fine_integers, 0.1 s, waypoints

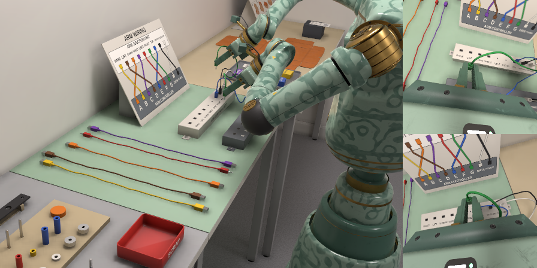R 577 -166 188, 71 0 -70, 1 -100 0, 11. L 472 28 164, 70 1 -72, 0 -100 -1, 11. Base. Camera 52 1408 729, 30 -84 -45, -92 -37 7
57671,-16614,18777,-28962,-126,-12148,1088,47244,2814,16362,-29034,-11,-11811,1084,0,0,0

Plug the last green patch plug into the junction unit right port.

57639,-16630,18800,-28904,68,-12123,0,47240,2820,16346,-29056,-4,-11768,0,-735,-6490,1
